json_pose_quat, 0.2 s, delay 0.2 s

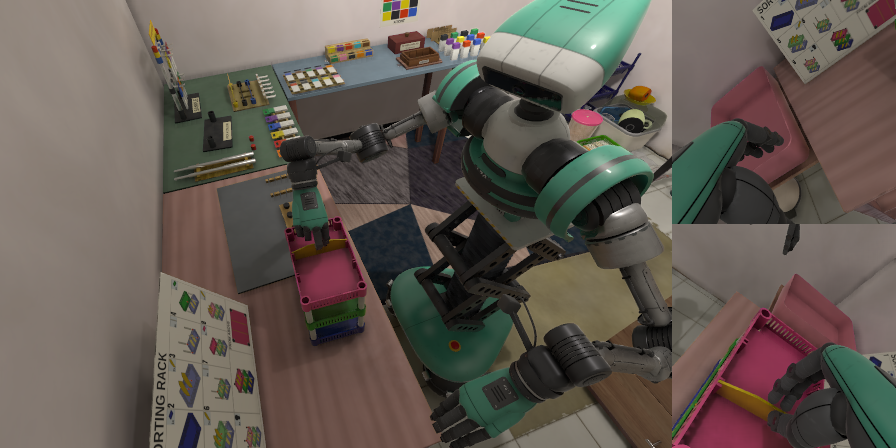R 551 -16 258, 2 4 -100, 12 99 4, 5, tips 16 36 125, 25 56 126, 7 57 126, -10 43 56, -22 42 51. L 426 419 236, 0 -1 -100, -100 1 0, 96, tips 15 12 123, 21 -106 124, 4 -106 125, -13 -107 122, -28 -104 102. Base. Camera 668 486 907, -20 -62 -76, -94 35 -4
{"right": {"position": [0.551, -0.016, 0.258], "rotation": [0.009, 0.063, 0.998, 0.019], "gripper": 0.005, "thumb": [0.016, 0.036, 0.125], "index": [0.025, 0.056, 0.126], "middle": [0.007, 0.057, 0.126], "ring": [-0.010, 0.043, 0.056], "little": [-0.022, 0.042, 0.051]}, "left": {"position": [0.426, 0.419, 0.236], "rotation": [0.004, 0.705, -0.709, 0.001], "gripper": 0.096, "thumb": [0.015, 0.012, 0.123], "index": [0.021, -0.106, 0.124], "middle": [0.004, -0.106, 0.125], "ring": [-0.013, -0.107, 0.122], "little": [-0.028, -0.104, 0.102]}, "base": [0.000, 0.000, 0.000]}

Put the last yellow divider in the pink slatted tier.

{"right": {"position": [0.543, -0.097, 0.284], "rotation": [0.008, 0.179, 0.984, 0.021], "gripper": 0.014, "thumb": [0.016, 0.032, 0.125], "index": [0.024, 0.061, 0.126], "middle": [0.006, 0.061, 0.126], "ring": [-0.010, 0.040, 0.061], "little": [-0.021, 0.039, 0.057]}, "left": {"position": [0.426, 0.418, 0.236]}}
